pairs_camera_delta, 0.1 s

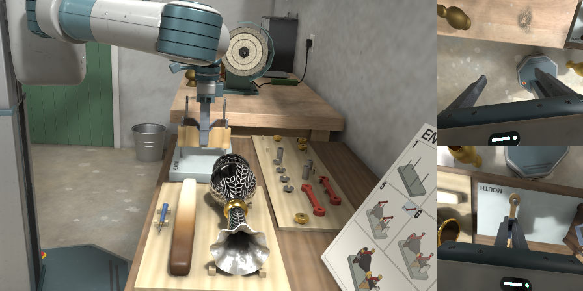R -40 -17 1123, -5 94 33, -2 -33 94, 10. L -248 -396 1586, -6 94 33, 27 33 -91, 128. Base. Camera 1237, 5 -94 -33

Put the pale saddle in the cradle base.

R: position x=-2 y=+26 z=+9 rotation rx=+0.0 ry=+0.1 rz=-0.1 grip=-2 | L: position x=+0 y=+0 z=+0 | base forward=+0 left=+0 turn_left=+0.0
